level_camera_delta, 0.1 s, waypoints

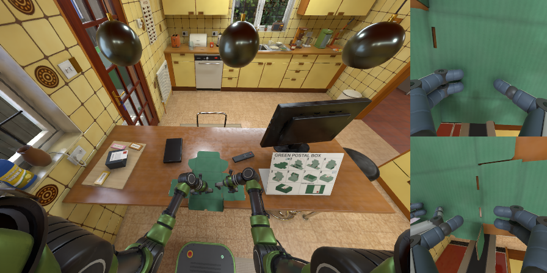R 122 879 344, -24 97 1, 97 24 -5, 47, tips 0 -33 129, 12 31 130, -12 31 130. L -24 923 342, 1 100 7, 100 -1 -6, 46, tips 0 32 130, 12 -31 131, -12 -31 130. Base. Camera 927, 0 74 68, 100 0 0

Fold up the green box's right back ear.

R526512588499500487499t500500500i500499501m500500500 L500508500500500501511t500508504i500500500m500493503 B500500500
